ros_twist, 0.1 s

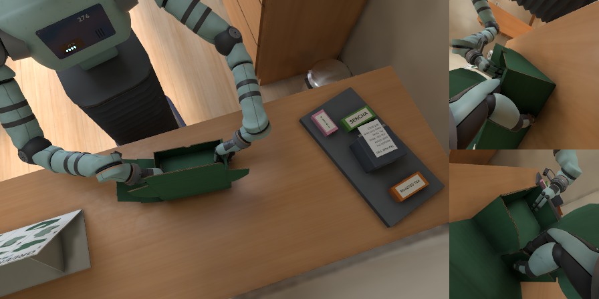R 521 -30 39, 20 -7 -98, 33 94 0, 0, tips 13 32 104, 19 42 105, 4 44 104. L 561 198 18, 27 -21 -94, 35 93 -11, 4, tips 10 -28 104, 17 -45 104, 3 -46 104. Base. Camera 842 67 983, -31 15 -94, 51 86 -3

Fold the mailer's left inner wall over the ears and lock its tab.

right_twist: {linear: {x: 0.000, y: 0.000, z: 0.000}, angular: {x: 0.00, y: 0.00, z: 0.00}}
right_gripper: {position: 0.000}
right_thumb: {thumb_x: 0.000, thumb_y: 0.000, thumb_z: 0.000}
right_index: {index_x: 0.000, index_y: 0.000, index_z: 0.000}
right_middle: {middle_x: 0.000, middle_y: 0.000, middle_z: 0.000}
left_twist: {linear: {x: 0.000, y: 0.000, z: 0.000}, angular: {x: 0.02, y: 0.05, z: 0.02}}
left_gripper: {position: 0.000}
left_thumb: {thumb_x: 0.000, thumb_y: 0.000, thumb_z: 0.000}
left_index: {index_x: 0.000, index_y: 0.000, index_z: 0.000}
left_middle: {middle_x: 0.000, middle_y: 0.000, middle_z: 0.000}
cmd_vel: {linear: {x: 0.000, y: 0.000}, angular: {z: 0.00}}
